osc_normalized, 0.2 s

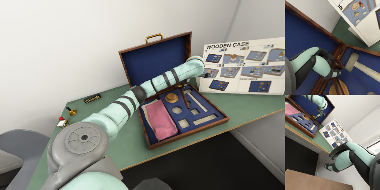R 481 -292 202, 19 16 -97, 74 62 25, 22, tips 13 22 105, 18 57 105, 4 57 105. L 666 275 99, -5 6 -100, -73 -68 -1, 30, tips 13 -17 104, 17 -59 105, 3 -60 105. Base. Head 46 33. Camera 185 63 509, 43 60 -67, 70 -69 -18

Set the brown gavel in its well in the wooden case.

[0.000, -0.003, -0.001, 0.000, 0.000, 0.000, 0.46, 0.000, 0.000, 0.000, 0.000, 0.000, 0.000, 0.000, 0.000, 0.000, 0.210, -0.106, -0.068, 0.016, 0.030, 0.303, 0.64, 0.000, 0.000, 0.000, 0.000, 0.000, 0.000, 0.000, 0.000, 0.000, 0.000, 0.000, 0.000, 0.000, 0.000]
